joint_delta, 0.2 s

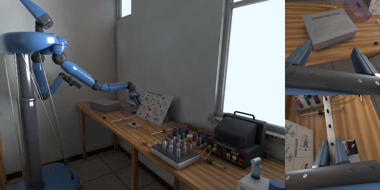R joints 23 44 49 133 86 82, 592 -606 197, -18 -71 -68, -97 25 0, 17. L joints 21 -2 132 42 -91 141, 503 215 284, 67 -46 -57, -57 -82 0, 94. Torso joints 736. Base. Camera -625 -1665 578, 76 63 -18, 64 -77 1

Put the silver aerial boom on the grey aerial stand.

R524458567503504468483 L500499501500500500500 B500500500
